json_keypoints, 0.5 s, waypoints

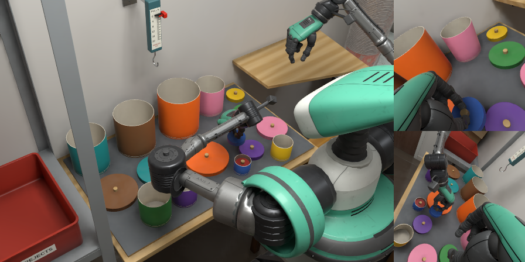R 419 -282 352, -1 0 -100, 31 95 0, 11, tips 15 28 125, 15 65 125, 6 44 74, -10 40 66, -22 39 60. L 457 -78 106, 0 -18 -98, -100 4 -1, 2, tips 15 -33 124, 18 -55 126, 6 -45 63, -10 -42 57, -22 -41 51. Base. Camera -295 696 1111, 57 -46 -68, -61 -79 3
{"right": {"points": [420.3, -282.0, 472.2, 414.6, -297.1, 352.3, 424.2, -267.6, 352.1], "thumb": [15.1, 28.2, 124.5], "index": [15.4, 64.8, 125.5], "middle": [6.4, 43.6, 74.2], "ring": [-9.9, 40.1, 65.9], "little": [-21.7, 39.1, 59.7]}, "left": {"points": [457.6, -56.4, 224.2, 446.1, -78.0, 106.2, 468.5, -78.8, 106.3], "thumb": [15.0, -32.5, 124.1], "index": [17.6, -55.4, 125.7], "middle": [6.3, -44.6, 63.1], "ring": [-10.2, -41.5, 56.8], "little": [-21.7, -41.5, 51.5]}, "base": [0.0, 0.0, 0.000]}

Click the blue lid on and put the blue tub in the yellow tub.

{"right": {"points": [420.2, -281.9, 471.9, 414.5, -297.2, 352.0, 424.1, -267.5, 351.8], "thumb": [15.3, 28.6, 124.5], "index": [15.0, 64.9, 125.9], "middle": [6.4, 43.5, 74.2], "little": [-21.5, 39.1, 59.8]}, "left": {"points": [385.1, -26.1, 217.4, 371.6, -45.9, 99.4, 391.4, -48.8, 99.3], "thumb": [17.0, -47.2, 119.2], "index": [19.2, -40.7, 119.6], "middle": [6.3, -44.8, 62.8], "ring": [-10.6, -41.9, 56.7], "little": [-21.4, -41.6, 51.4]}}
